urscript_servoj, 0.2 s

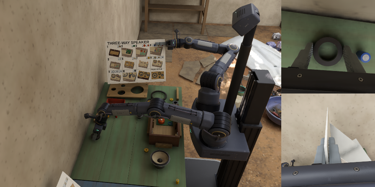R joints 124 62 115 114 -15 15 -28, 425 -469 367, 98 17 0, 15 -85 -50, 3. L joints -9 84 -13 23 -12 55 14, 769 118 19, 35 2 -94, 4 -100 0, 57. Torso joints 530. Base. Camera 386 1191 1209, 7 -79 -61, -100 -10 1
servoj([2.1581, 1.0830, 2.0119, 1.9953, -0.2629, 0.2673, -0.4965]) # right
rq_move(248) # right
servoj([-0.1557, 1.4731, -0.2303, 0.4066, -0.2105, 0.9650, 0.2425]) # left
rq_move(122) # left
set_torso([0.530])
set_base([0.000, 0.000, 0.0000])

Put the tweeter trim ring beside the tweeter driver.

servoj([2.1522, 1.0970, 2.0124, 1.9981, -0.2638, 0.2607, -0.5012]) # right
rq_move(255) # right
servoj([-0.1556, 1.4709, -0.2308, 0.4109, -0.2108, 0.9638, 0.2423]) # left
rq_move(145) # left
set_base([0.000, 0.000, 0.0001])
